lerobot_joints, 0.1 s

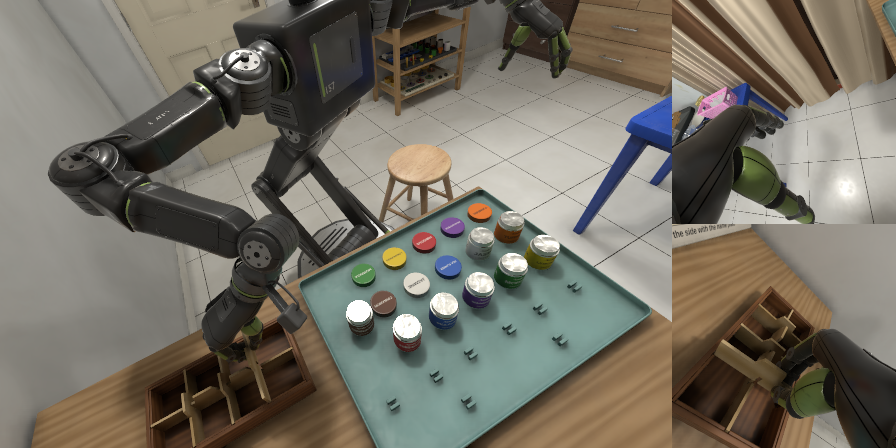R joints 63 90 -76 110 -122 105 -50, 300 -560 77, -6 -2 -100, -35 -94 3, 0, tips 16 38 124, 24 54 125, 6 53 126, -10 42 58, -22 41 53. L joints 69 70 -52 127 66 -86 51, 437 280 209, 0 0 -100, -100 0 0, 96, tips 15 12 123, 21 -106 124, 4 -106 125, -13 -107 122, -28 -104 102. Torso joints 382. Base. Camera 607 -566 570, -52 45 -73, 77 62 -17
{"right_j1.pos": 62.7, "right_j2.pos": 90.0, "right_j3.pos": -76.3, "right_j4.pos": 110.4, "right_j5.pos": -122.4, "right_j6.pos": 105.3, "right_j7.pos": -49.9, "right_grip.pos": 0, "right_thumb_x.pos": 15.7, "right_thumb_y.pos": 38.1, "right_thumb_z.pos": 123.9, "right_index_x.pos": 23.8, "right_index_y.pos": 54.0, "right_index_z.pos": 125.2, "right_middle_x.pos": 5.8, "right_middle_y.pos": 53.1, "right_middle_z.pos": 125.5, "right_ring_x.pos": -10.2, "right_ring_y.pos": 41.6, "right_ring_z.pos": 58.1, "right_little_x.pos": -21.8, "right_little_y.pos": 41.3, "right_little_z.pos": 53.1, "left_j1.pos": 69.2, "left_j2.pos": 70.1, "left_j3.pos": -51.9, "left_j4.pos": 127.0, "left_j5.pos": 65.9, "left_j6.pos": -86.4, "left_j7.pos": 51.5, "left_grip.pos": 100, "left_thumb_x.pos": 15.1, "left_thumb_y.pos": 12.0, "left_thumb_z.pos": 123.1, "left_index_x.pos": 21.1, "left_index_y.pos": -105.7, "left_index_z.pos": 124.2, "left_middle_x.pos": 4.0, "left_middle_y.pos": -106.2, "left_middle_z.pos": 125.3, "left_ring_x.pos": -12.5, "left_ring_y.pos": -106.9, "left_ring_z.pos": 121.5, "left_little_x.pos": -28.1, "left_little_y.pos": -104.4, "left_little_z.pos": 102.2, "t1.pos": 382.0, "forward.pos": 0.0, "left.pos": 0.0, "turn_left.pos": 0.0}

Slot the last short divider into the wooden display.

{"right_j1.pos": 62.2, "right_j2.pos": 90.5, "right_j3.pos": -76.7, "right_j4.pos": 111.6, "right_j5.pos": -123.3, "right_j6.pos": 104.0, "right_j7.pos": -48.0, "right_grip.pos": 0, "right_thumb_x.pos": 16.4, "right_thumb_y.pos": 43.9, "right_thumb_z.pos": 122.1, "right_index_x.pos": 23.2, "right_index_y.pos": 51.3, "right_index_z.pos": 124.3, "right_middle_x.pos": 6.2, "right_middle_y.pos": 49.7, "right_middle_z.pos": 123.5, "right_ring_x.pos": -10.4, "right_ring_y.pos": 41.7, "right_ring_z.pos": 57.8, "right_little_x.pos": -21.4, "right_little_y.pos": 41.3, "right_little_z.pos": 53.1, "left_j1.pos": 69.2, "left_j2.pos": 70.1, "left_j3.pos": -51.9, "left_j4.pos": 127.0, "left_j5.pos": 65.8, "left_j6.pos": -86.4, "left_j7.pos": 51.5, "left_grip.pos": 100, "left_thumb_x.pos": 15.1, "left_thumb_y.pos": 12.0, "left_thumb_z.pos": 123.1, "left_index_x.pos": 21.1, "left_index_y.pos": -105.7, "left_index_z.pos": 124.2, "left_middle_x.pos": 4.0, "left_middle_y.pos": -106.2, "left_middle_z.pos": 125.3, "left_ring_x.pos": -12.5, "left_ring_y.pos": -106.9, "left_ring_z.pos": 121.5, "left_little_x.pos": -28.1, "left_little_y.pos": -104.4, "left_little_z.pos": 102.2, "t1.pos": 382.0, "forward.pos": -0.1, "left.pos": -0.2, "turn_left.pos": 0.0}
